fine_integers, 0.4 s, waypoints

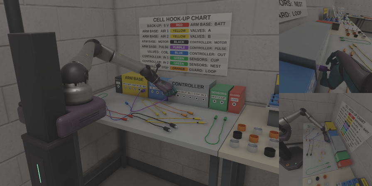R 721 -119 57, 50 -5 -87, -10 -100 0, 14, tips 16 26 106, 17 67 108, 7 44 66, -10 41 57, -22 41 52. Base. Camera -542 -741 509, 79 54 -29, 56 -83 -4
72144,-11864,5718,30077,-1464,8063,1427,1582,2634,10595,1733,6716,10808,653,4407,6573,-978,4139,5742,-2199,4095,5160,0,0,0

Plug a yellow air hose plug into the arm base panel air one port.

67513,-13593,9400,28018,-7909,7377,879,1666,3036,10642,1684,6420,10854,653,4371,7404,-986,4028,6215,-2084,3956,5598,-4,1,-1
